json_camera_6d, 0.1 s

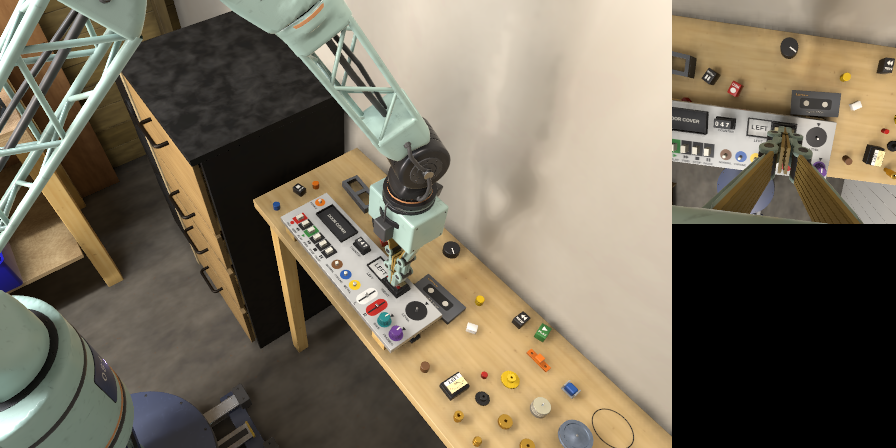R 127 104 1029, 2 63 77, 57 63 -53, 0. Base. Camera 947, -2 -63 -78
{"arm": {"position": [0.127, 0.104, 1.029], "rotation": [0.821, -0.450, 0.352, 0.571, 0.629, -0.527], "gripper": 0.000}, "base": [0.000, 0.000, 0.000]}

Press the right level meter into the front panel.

{"arm": {"position": [0.127, 0.109, 1.035], "rotation": [0.821, -0.452, 0.350, 0.571, 0.628, -0.529], "gripper": 0.000}, "base": [0.000, 0.000, 0.000]}
